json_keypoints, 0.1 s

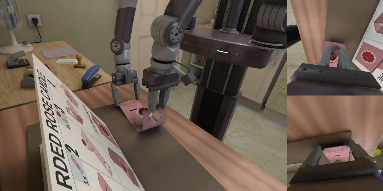R 427 -166 34, 9 30 -95, -96 27 -1, 88. L 485 37 133, -1 -3 -100, 96 -27 0, 29. Base. Camera 849 313 434, -64 -58 -51, -70 72 5
{"right": {"points": [416.3, -201.2, 148.4, 479.2, -180.4, 34.6, 375.0, -150.8, 34.0]}, "left": {"points": [485.7, 41.5, 253.2, 508.1, 30.8, 133.3, 461.3, 43.8, 133.3]}, "base": [0.0, 0.0, 0.000]}

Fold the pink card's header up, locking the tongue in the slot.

{"right": {"points": [415.8, -202.0, 147.8, 477.2, -179.8, 34.3, 376.8, -150.9, 33.7]}, "left": {"points": [476.3, 6.0, 248.3, 496.8, -5.2, 128.4, 453.3, 7.0, 128.3]}, "base": [-0.1, 0.2, 0.000]}
